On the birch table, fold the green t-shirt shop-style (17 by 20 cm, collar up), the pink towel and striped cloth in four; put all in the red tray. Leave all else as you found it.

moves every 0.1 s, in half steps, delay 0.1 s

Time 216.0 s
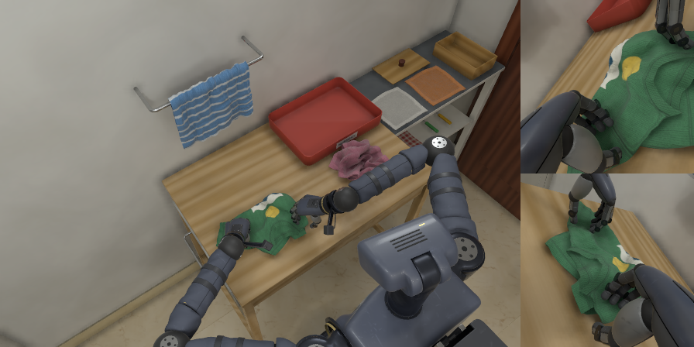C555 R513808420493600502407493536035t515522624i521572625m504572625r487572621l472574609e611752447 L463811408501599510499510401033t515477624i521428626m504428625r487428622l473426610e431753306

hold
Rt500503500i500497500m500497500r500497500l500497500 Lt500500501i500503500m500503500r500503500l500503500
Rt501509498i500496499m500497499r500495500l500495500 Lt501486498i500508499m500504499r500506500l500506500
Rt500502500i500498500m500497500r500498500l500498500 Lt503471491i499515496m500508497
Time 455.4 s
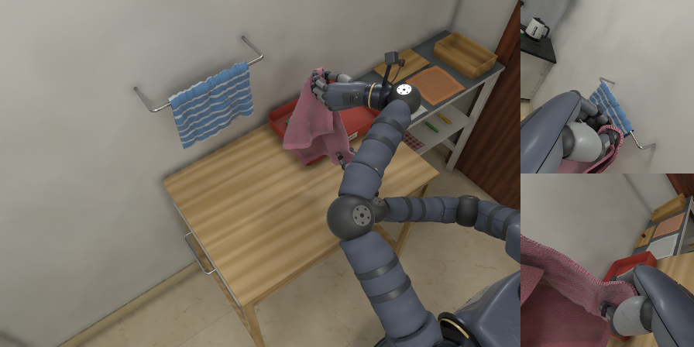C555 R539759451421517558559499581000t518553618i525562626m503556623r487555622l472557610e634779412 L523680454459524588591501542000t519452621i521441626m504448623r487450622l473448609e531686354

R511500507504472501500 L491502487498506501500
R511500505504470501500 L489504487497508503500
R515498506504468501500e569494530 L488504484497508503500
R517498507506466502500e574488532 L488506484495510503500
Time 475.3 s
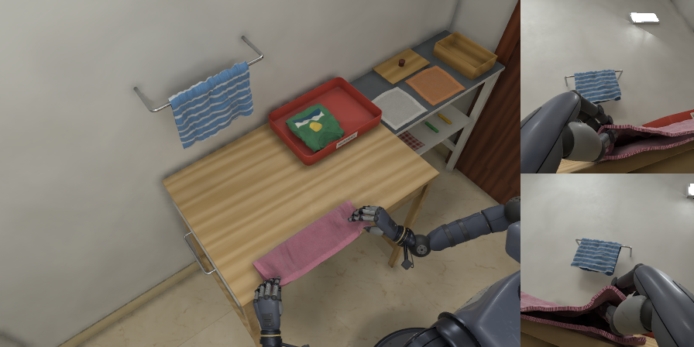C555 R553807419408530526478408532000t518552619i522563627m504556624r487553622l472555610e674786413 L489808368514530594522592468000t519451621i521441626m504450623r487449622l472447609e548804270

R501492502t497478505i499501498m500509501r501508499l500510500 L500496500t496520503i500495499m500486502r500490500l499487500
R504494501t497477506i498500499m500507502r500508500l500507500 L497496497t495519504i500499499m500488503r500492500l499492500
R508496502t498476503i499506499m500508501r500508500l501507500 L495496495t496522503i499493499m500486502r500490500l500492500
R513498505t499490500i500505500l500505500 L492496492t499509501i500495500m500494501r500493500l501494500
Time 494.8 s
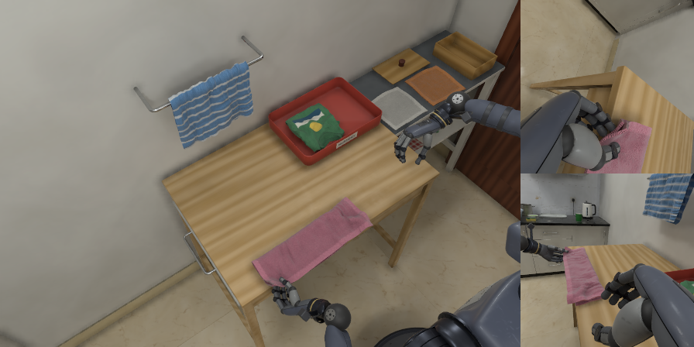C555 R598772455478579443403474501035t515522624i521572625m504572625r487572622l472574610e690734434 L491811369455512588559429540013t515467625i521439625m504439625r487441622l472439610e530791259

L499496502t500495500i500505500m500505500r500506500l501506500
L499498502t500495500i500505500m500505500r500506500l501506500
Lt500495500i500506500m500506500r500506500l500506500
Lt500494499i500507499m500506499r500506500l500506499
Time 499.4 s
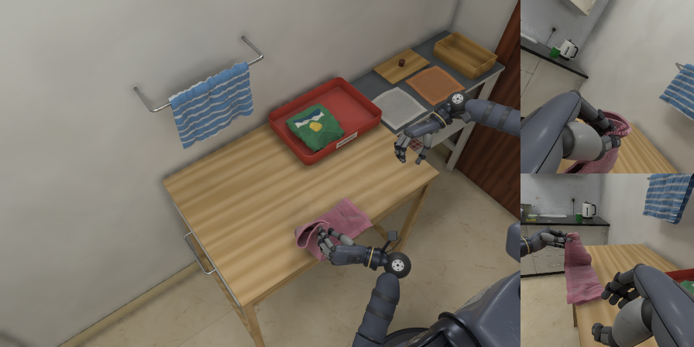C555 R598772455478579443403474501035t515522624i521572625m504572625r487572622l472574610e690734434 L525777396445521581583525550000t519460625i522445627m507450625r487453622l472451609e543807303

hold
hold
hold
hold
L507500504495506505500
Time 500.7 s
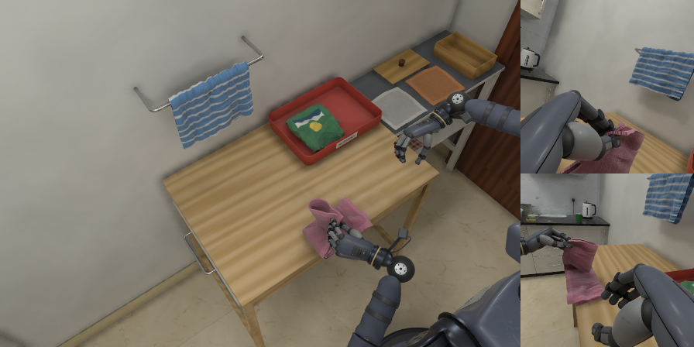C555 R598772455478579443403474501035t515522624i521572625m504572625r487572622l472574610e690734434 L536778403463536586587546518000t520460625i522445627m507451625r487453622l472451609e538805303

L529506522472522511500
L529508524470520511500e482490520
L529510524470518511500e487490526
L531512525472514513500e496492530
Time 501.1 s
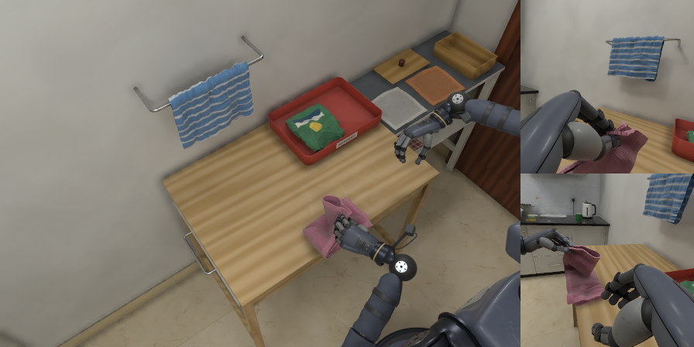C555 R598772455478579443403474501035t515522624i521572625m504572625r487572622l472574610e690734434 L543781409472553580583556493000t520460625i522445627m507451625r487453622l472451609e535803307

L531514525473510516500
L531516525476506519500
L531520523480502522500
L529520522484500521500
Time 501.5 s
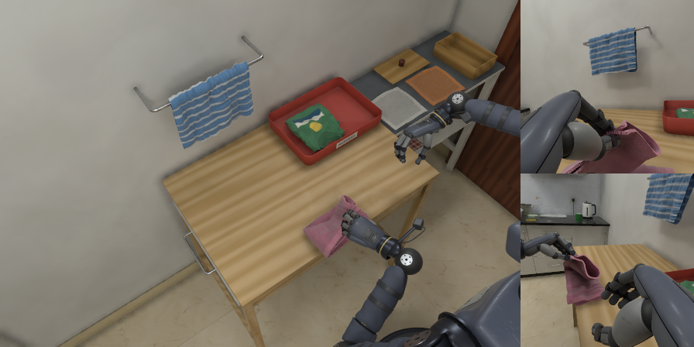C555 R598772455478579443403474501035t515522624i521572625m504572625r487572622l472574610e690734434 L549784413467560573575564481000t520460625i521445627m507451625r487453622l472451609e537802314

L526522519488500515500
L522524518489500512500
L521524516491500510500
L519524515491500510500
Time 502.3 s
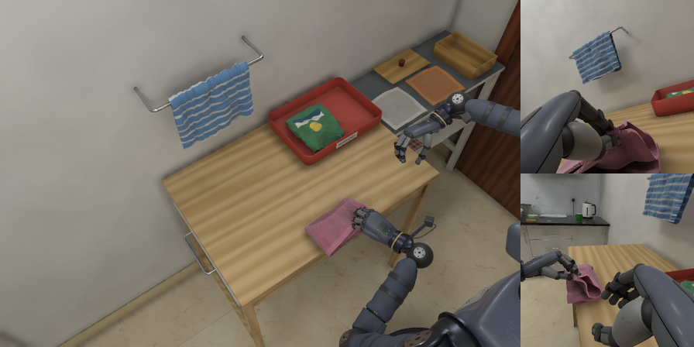C555 R598772455478579443403474501035t515522624i521572625m504572625r487572622l472574610e690734434 L557795419455563563563573472000t520460625i521445627m507451625r487453622l472451609e544803321

L511524507491500510500e501498511
L509522506492500508500
L507520506492500508500
L505520503494500507500
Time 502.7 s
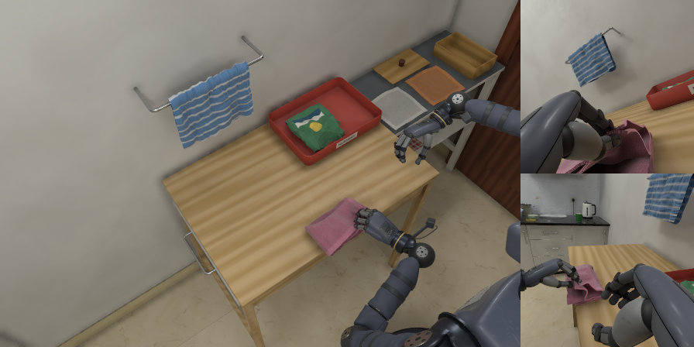C555 R598773455478579443403474501035t515522624i521572625m504572625r487572622l472574610e690734434 L559800421450564559557575467000t521460625i521445627m507451625r487453622l472451609e545803323

L501518502494500507500
L501510502
hold
L500500500
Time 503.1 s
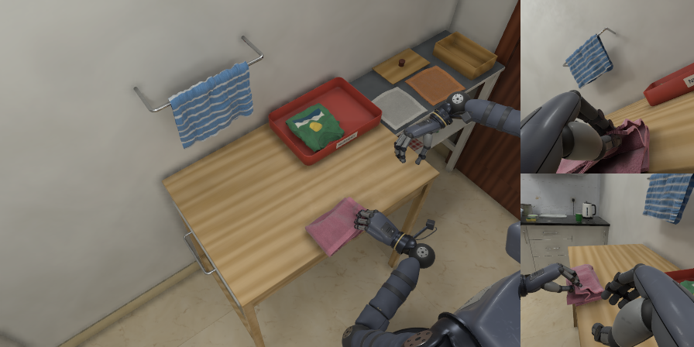C555 R598772455478579443403474501035t515522624i521572625m504572625r487572622l472574610e690734434 L559802421449564558555576466000t521460625i521445627m507451625r487453622l472451609e546803323

hold
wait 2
L502500499503500505500
L503502495504500509500
L504504493507498512500
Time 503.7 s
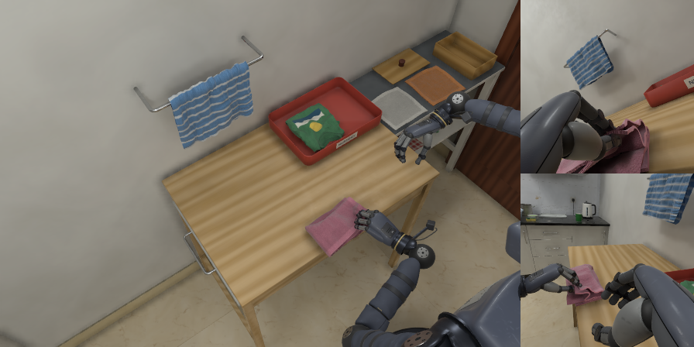C555 R598772455478579443403474501035t515522624i521572625m504572625r487572622l472574610e690734434 L559802421446560559552579467000t521460625i521445627m507451625r487453622l472451609e546803323

L504504493509498515500
L506506491509500519500
L507508489511500521500
L507510489512500524500
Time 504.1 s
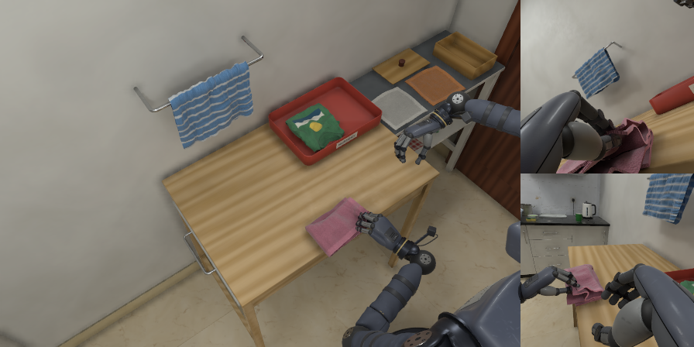C555 R598772455478579443403474501035t515522624i521572625m504572625r487572622l472574610e690734434 L560803419438547563541588474000t521460625i521444627m507451625r487453622l472451609e546803322

L507512489514500524500
L504514491511500520500
L504516493510500517500
L502514494507500514500
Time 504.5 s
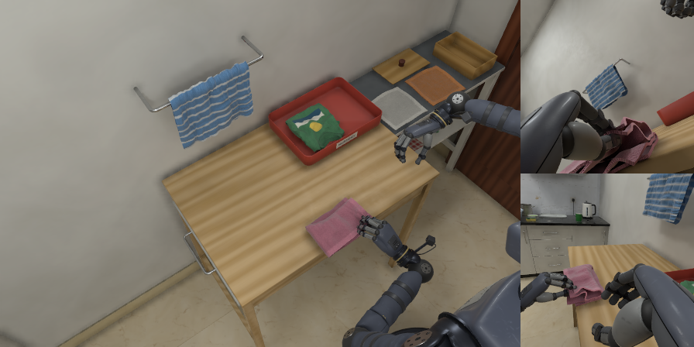C555 R598772455478579443403474501035t515522624i521572625m504572625r487572622l472574610e690734434 L561805417433533566529594481000t521459625i521444627m507451625r487453622l472451609e546803321

L502510494506502510500t501455473e495496503
L501504496503500505500t499466482i498523490m498507495r500496500l500496501
Lt496484493i499512495m498501498r500494500l499495500
L500498500t494508499i500495498m499487500r499486500l500488500
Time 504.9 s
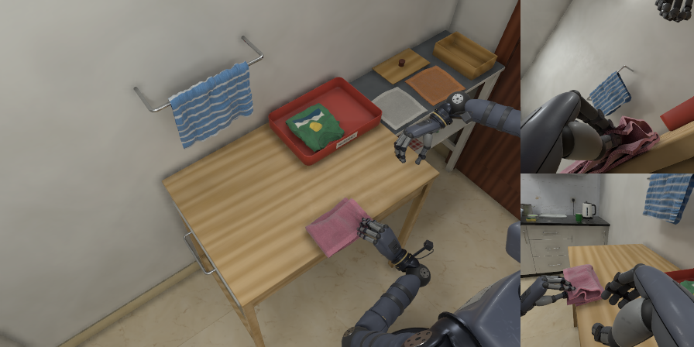C555 R598772455478579443403474501035t515522624i521572625m504572625r487572622l472574610e690734434 L561806417432529567524596484000t520459625i521443627m505450625r487449622l472447609e546803322

L500498500500500500500t494502499i500503498m499495501r500495500l500495500
L500496500t493511500i500495498m499487501r501490500l501489500
L501496498t496507500i500497499m499495501r501496500l501495500
L503496497t498515499i500487498m500488499r501491499l500488500
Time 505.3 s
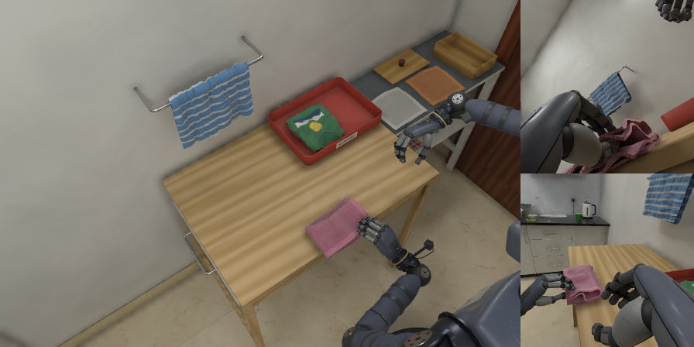C555 R598772455478579443403474501035t515522624i521572625m504572625r487572622l472574610e690734434 L561806417432528567524596484014t514468624i521440625m504438626r487439622l472437609e545803322

L506498493t501503500i500496500m500498500r500497500l500497500
L511498488t502508500i500491501m500492500r500490500l500490500
L514500485t502503500i500496501m500496500r500493500l500494500
L517500484t501507500i500492500m500492500r500490500l500491500
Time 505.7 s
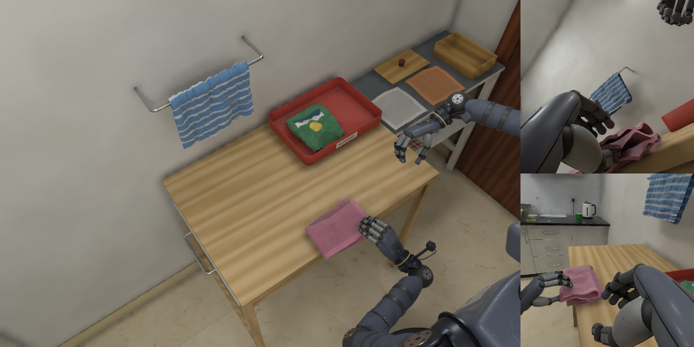C555 R598772455478579443403474501035t515522624i521572625m504572625r487572622l472574610e690734434 L564805414432529567524596484032t515477624i521430625m504430625r488429622l472427609e546804321

L517500482t500502500i500497500m500497500r500497500l500497500
L514502477t500506500i500494500m500494500r500494500l500494500
L511502474t500504500i500497500m500497500r500497500l500497500
L506502479498502499500t500505500i500495500m500495500r500495500l500496500e490502489
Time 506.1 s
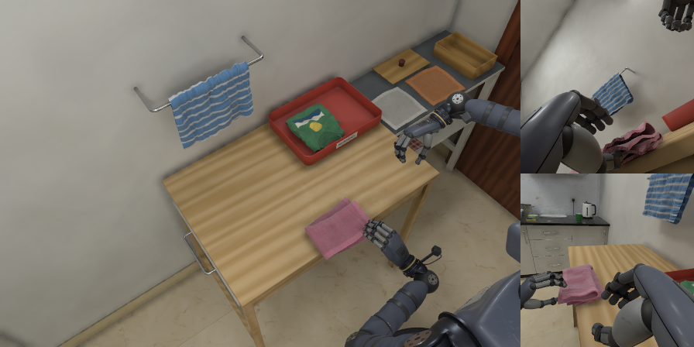C555 R598772455478579443403474501035t515522624i521572625m504572625r487572622l472574610e690734434 L566806410432529567524596484042t515482624i521424625m504424625r488424622l472421610e547805318

L502500486t500503500l500497500
L497500489496504499500t500503500i500497500m500497500r500497500l500497500
L495502486494506498500t500504500i500497500m500497500r500497500l500497500
L494504484494506498500i500497500m500497500r500497500l500497500
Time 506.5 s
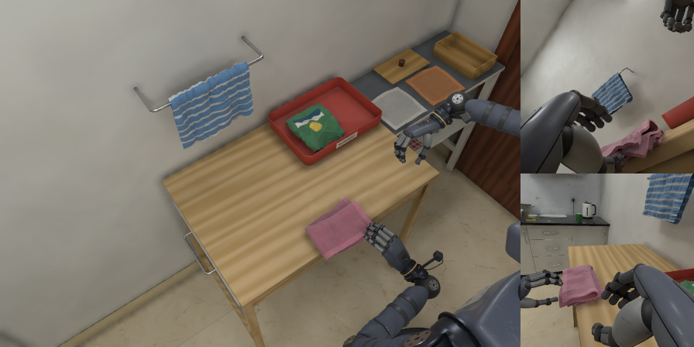C555 R598772455478579443403474501035t515522624i521572625m504572625r487572622l472574610e690734434 L566806407435532569524595480051t515486624i521420625m504420625r488420622l472417610e544805315

L492504483494506498500t500504500i500497500m500497500r500497500l500497500
L490504483492508500500i500497500m500497500r500497500l501497500
L486506482492510500500t500503500i500497500m500497500r500497500l501497500
L483506479494512498500r500497500
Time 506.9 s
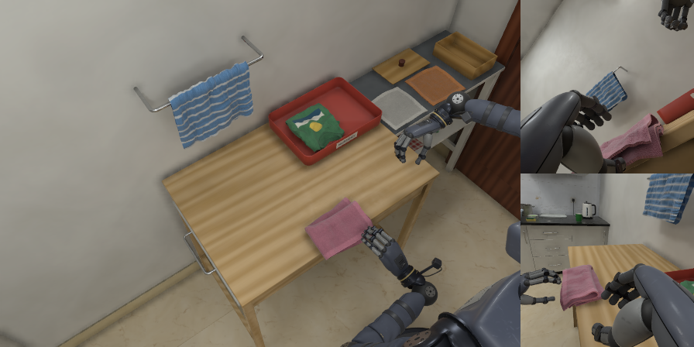C555 R598772455478579443403474501035t515522624i521572625m504572625r487572622l472574610e690734434 L564807403438535570523594474057t515489624i521417625m503417625r487416622l473413610e539804310

L481506478495512497500t500503500i500497500m501497500r500497500l500498500
L478508480495512497500i500498500
L475508483495510497500t500502500i500498500m500498500
L474508487497510497500r500499500e460480479
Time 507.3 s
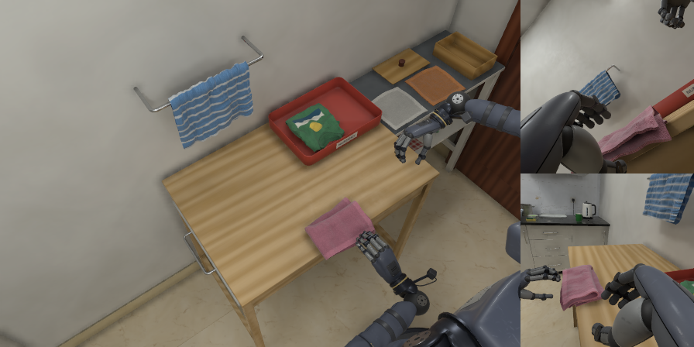C555 R598772455478579443403474501035t515522624i521572625m504572625r487572622l472574610e690734434 L559809399446540574523592467063t515492624i521414625m504414625r487414622l472411609e531801304

L474508489499510498500l500499500
L475506491499508498500
L479506492498508499500
L483506493498506499500
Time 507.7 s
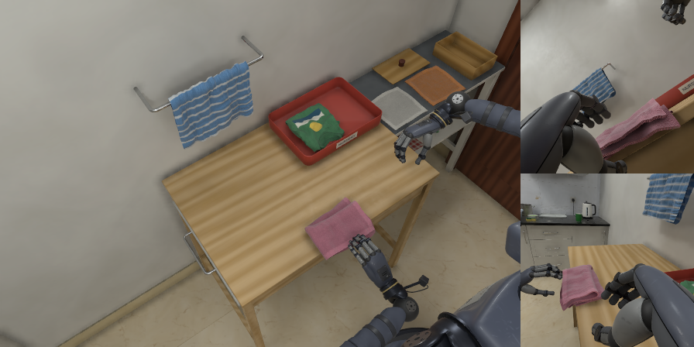C555 R598772455478579443403474501035t515522624i521572625m504572625r487572622l472574610e690734434 L555811398451541577522591465064t515492624i521414625m504414625r487413622l473411609e524797300

L485506494498504499500
L490502497
L496500499500502500500
hold
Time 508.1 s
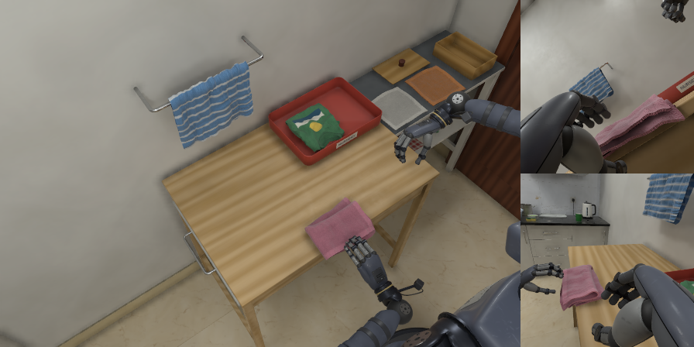C555 R598772455478579443403474501035t515522624i521572625m504572625r487572622l472574610e690734434 L553811397453542577522591464064t515492624i521414625m504414625r487413622l473411609e522796299

hold
L507502504
L513504505
L518504509
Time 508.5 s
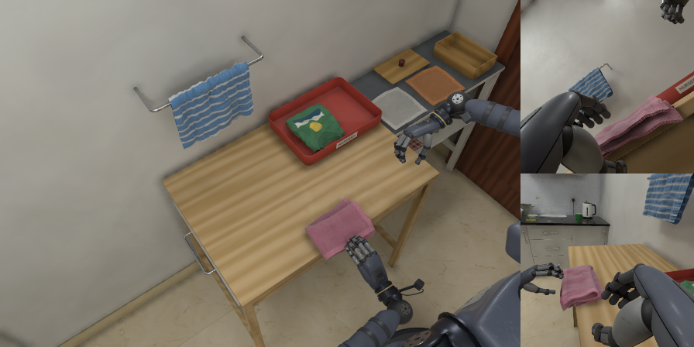C555 R598772455478579443403474501035t515522624i521572625m504572625r487572622l472574610e690734434 L555812398453542578521591464064t515492624i521414625m504414625r487413622l473411609e523796299

L520504509
L524506512
L525506515
L526506519e520510526
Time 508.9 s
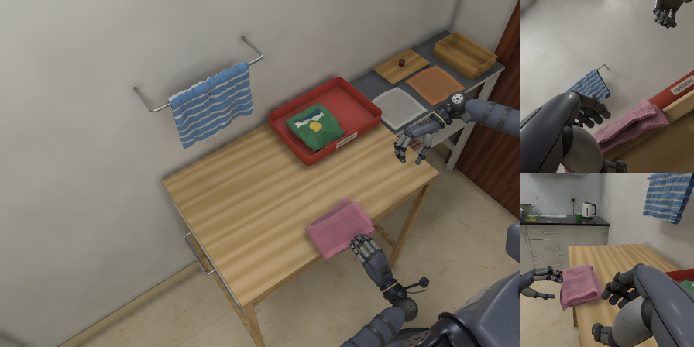C555 R598772455478579443403474501035t515522624i521572625m504572625r487572622l472574610e690734434 L559813400453542578521591464064t515492624i521414625m504414625r487413622l473411609e527799302

L525506523502498501500e523510529
L524506525504494501500e533514531
L522506526505490503500
L520506528507486506500
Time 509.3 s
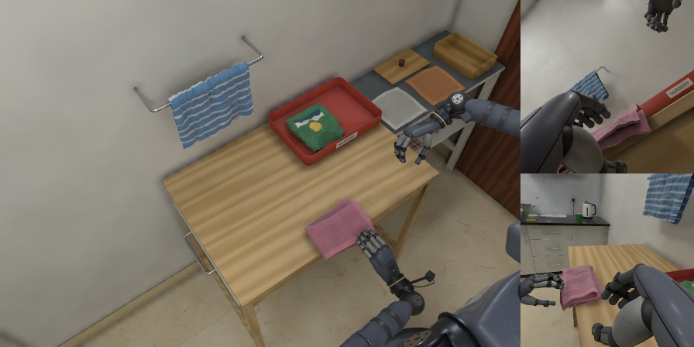C555 R598772455478579443403474501035t515522624i521572625m504572625r487572622l472574610e690734434 L565814406448539576522592468064t515492624i521414625m504414625r487413622l473411609e534802309

L516506525509486506500
L513504522507490504500
L508502519503494503500
L501500519
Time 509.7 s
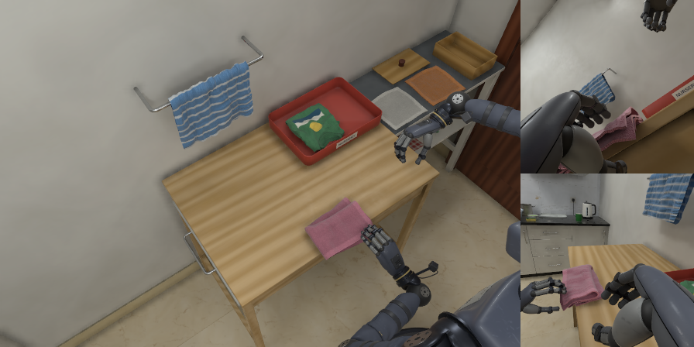C555 R598773455478579443403474501035t515522624i521572625m504572625r487572622l472574610e690734434 L567815410442534574521594473064t515492624i521414625m504414625r487413622l473411609e542804314

L495498519l500500499
L491498520
L492498516t500497500i500503500m500503500r500504500l500501500
L496494509t501490500i500505500l499501499
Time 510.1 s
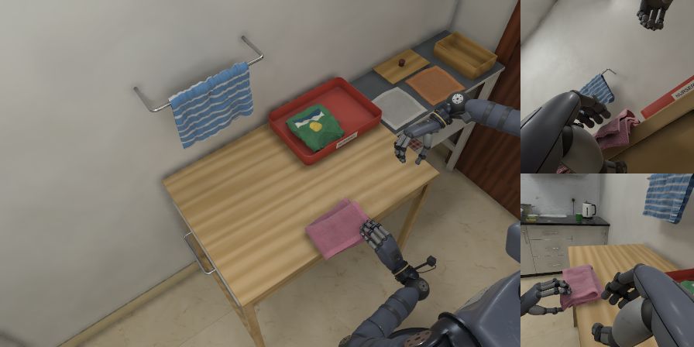C555 R598772455478579443403474501035t515522624i521572625m504572625r487572622l472574610e690734434 L565815414442534574521594473063t515492624i521414625m504414625r487414622l473415610e542804317

L499492504t500496500i500504500m500503500r500503500l499498499
L500490500t500494500i500504500m500502500r500504500l499501499
L501490498t501483497i499510499m500506499r500506500l499503498
L501490496t500497500i500505500m500505500r500505500l499499498
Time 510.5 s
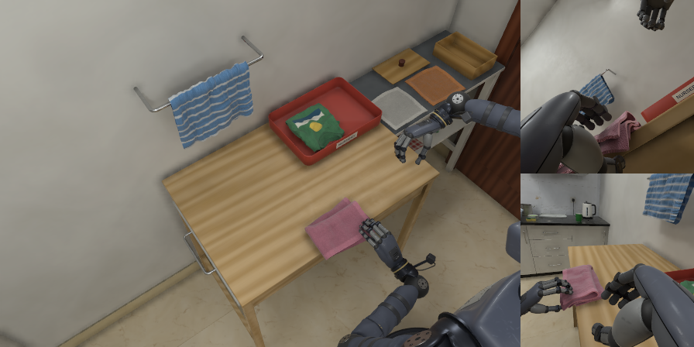C555 R598772455478579443403474501035t515522624i521572625m504572625r487572622l472574610e690734434 L565813415442534574521594473047t515482624i521421625m504418625r487420622l473419611e542803317

L501492496t500498500i500505500m500505500r500505500l499502498
L501492498m500504500r500504500
L502490499t500496500i500502500m500501500r500505500l500507500e495496505
L502490499t501481496i500509499m500504499r500505500
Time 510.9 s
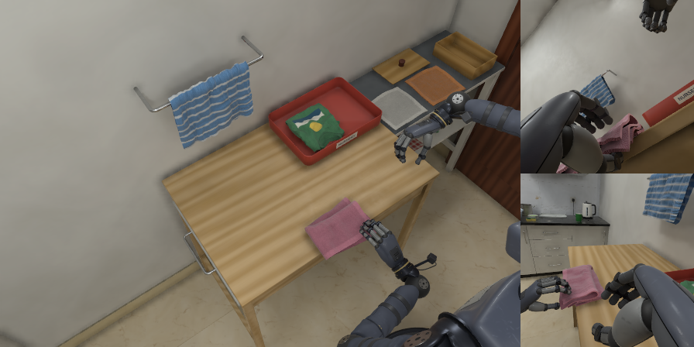C555 R598772455478579443403474501035t515522624i521572625m504572625r487572622l472574610e690734434 L566811414442534574521594473039t515479624i521426625m504424625r487425622l472422609e541803317

L501490498t500497500i500504500m500505500r500505500
L501490496t500500501i500504500r500505500l500505500
L501490498t499503502i500502501m500504501r500505500l500505500
L500492500i500503500m500504500r500505500l500505500
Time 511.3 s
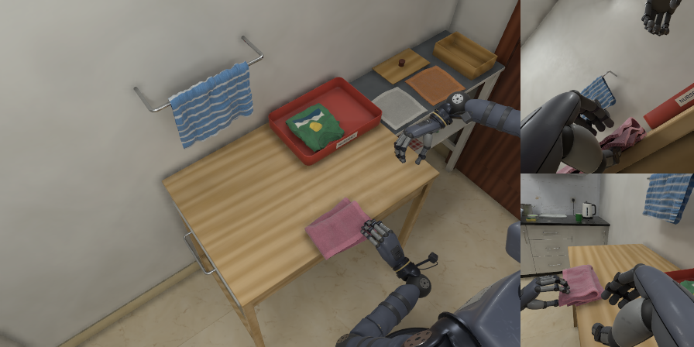C555 R598772455478579443403474501035t515522624i521572625m504572625r487572622l472574610e690734434 L566809414442534574521594473027t515473624i521432625m504430625r488432622l472430609e540803317

L497494503t500497500i500504500m500505500r500505500l500505500
L497494505t500496500i500505500m500505500r500504500l500505500
L494494507m500505500r500505500l500506500
L494496507t500497500i500504500m500505500r500505500l500506500
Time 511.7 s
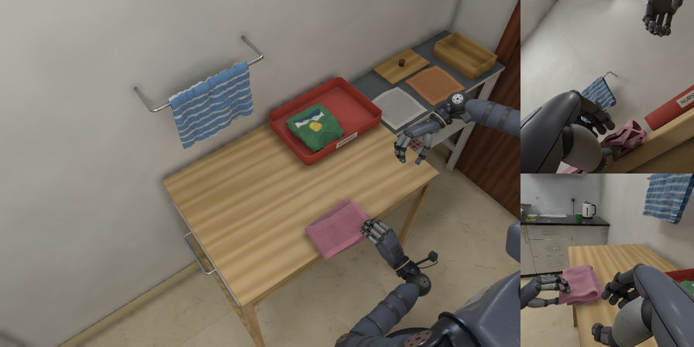C555 R598773455478579443403474501035t515522624i521572625m504572625r487572622l472574610e690734434 L565808415442534574521594473018t515470624i521437625m504435625r488437622l472435609e540802318

L495496505t500497500i500505500m500505500r500505500l500506500
L497498503t500496500i500505500m500505500r500505500l501506500
Lt500496500i500505500m500505500r500505500l501506500
Lt500496500i500505500m500505500r500505500l500506500
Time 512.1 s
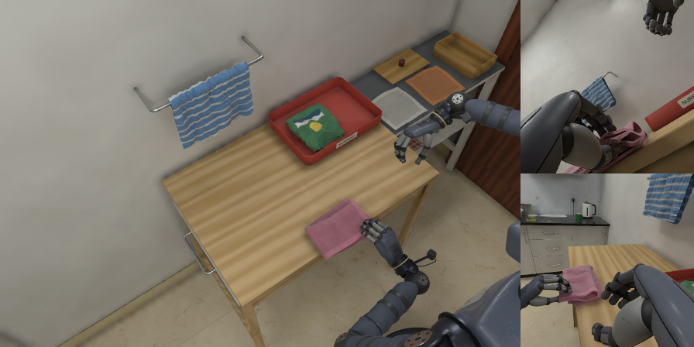C555 R598772455478579443403474501035t515522624i521572625m504572625r487572622l472574610e690734434 L565807416442534574521594473008t515465624i521443626m504442625r487445622l473444610e540802318

Lt500496500i500505500m500505500r500506500l500506500
L500500500t500496500i500506500m500505500r500506500l500506500
Lt500495500i500507499m500506500r500506500
Lt500493499i500508498m500506499
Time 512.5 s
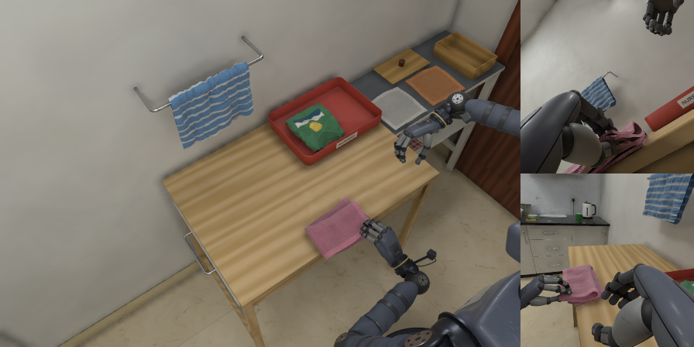C555 R598772455478579443403474501035t515522624i521572625m504572625r487572622l472574610e690734434 L565807416442534574521594473004t515465625i521446627m504446626r487451622l472450610e540802318

Lt500497499m500507499
Lt501483494i499511496m501506497
Lt503467486i497519492m501509495
Lt506453474i496526487m501513492
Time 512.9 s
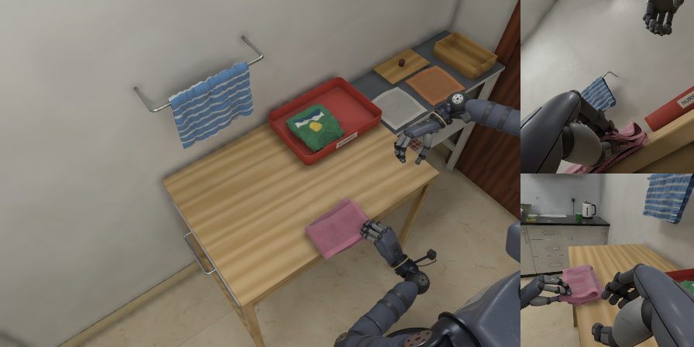C555 R598772455478579443403474501035t515522624i521572625m504572625r487572622l472574610e690734434 L565807416442534574521594473002t515465625i523448626m504448626r487453622l472451610e540802318

Lt506453473i495527486
Li494526487
hold
Li495527486
hold
L499498502
L499498502502498501500
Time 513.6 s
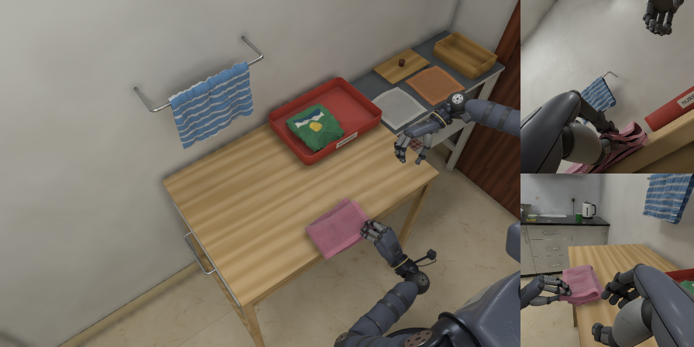C555 R598772455478579443403474501035t515522624i521572625m504572625r487572622l472574610e690734434 L565807416442534574521594473000t515462625i523448626m509447627r487453622l472451610e540802318

L497496503504496501500
L497494503503496503500
L496492507503496503500
L496494509505496503500
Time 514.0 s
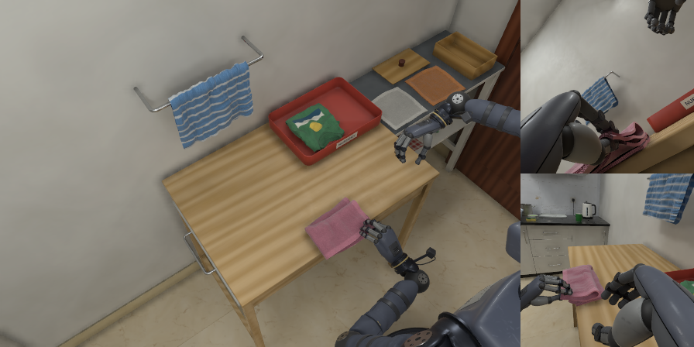C555 R598772455478579443403474501035t515522624i521572625m504572625r487572622l472574610e690734434 L564806416440532573520595476000t515462625i523448626m509447627r487453622l472451610e541802319

L493494511505494503500
L491496512503492505500
L490498514503492503500
L488500513503492503500
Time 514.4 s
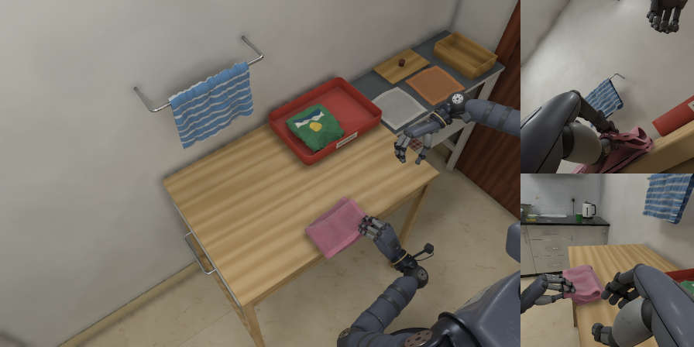C555 R598772455478579443403474501035t515522624i521572625m504572625r487572622l472574610e690734434 L562805419435528571518596479000t515462625i523448626m509447627r487453622l472451610e543802322

L488500513501492502500
L489500512500494500500
L491500510500494500500e502496515
L492500508
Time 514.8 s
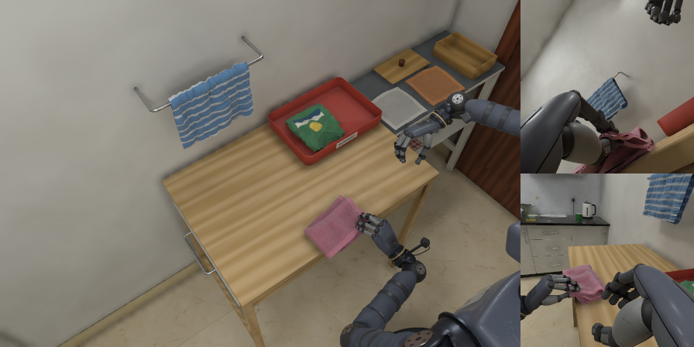C555 R598773455478579443403474501035t515522624i521572625m504572625r487572622l472574610e690734434 L559805422431526568519597482000t515462625i523448626m509447627r487453622l472451610e544802325

L494500507
L497500503500498500500
hold
hold
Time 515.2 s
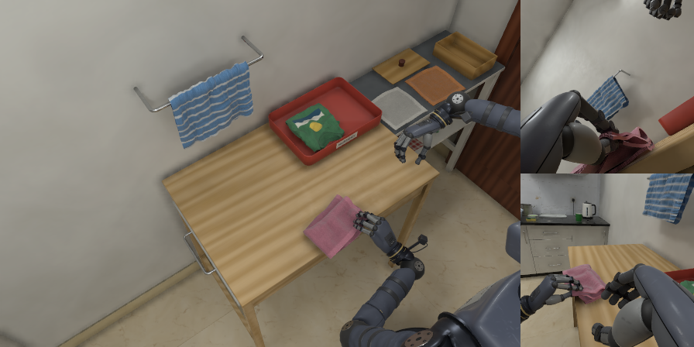C555 R598772455478579443403474501035t515522624i521572625m504572625r487572622l472574610e690734434 L559805423430526567519597482000t515462625i523448626m509447627r487453622l472451610e545801326

hold
L501496498502500499500
L501492498
L499488498505500497500
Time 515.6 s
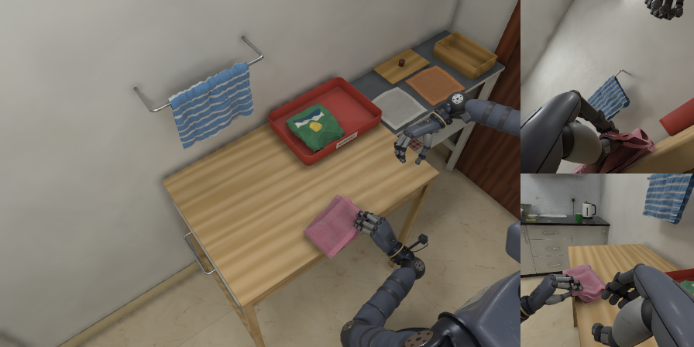C555 R598772455478579443403474501035t515522624i521572625m504572625r487572622l472574610e690734434 L559804422430526567519597483000t515462625i523448626m509447627r487453622l472451610e545801326

L499484498505500497500
L499480496507500496500
L499476496507500496500
L499476496507500496500
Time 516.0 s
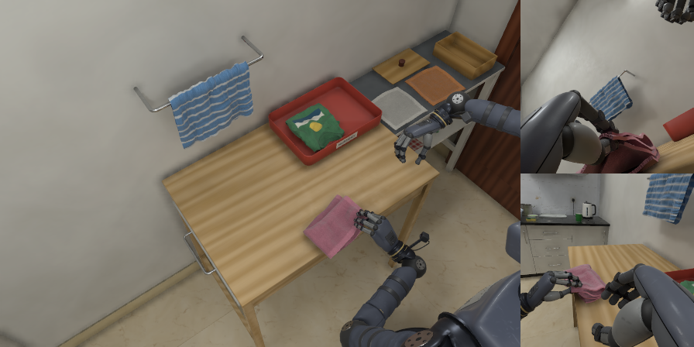C555 R598772455478579443403474501035t515522624i521572625m504572625r487572622l472574610e690734434 L559800422431525568522597487000t515462625i523448626m509447627r487453622l472451610e544801326

L499476496507500496500
L499478496507500496500
L499482496505500497500
L499486498505500497500
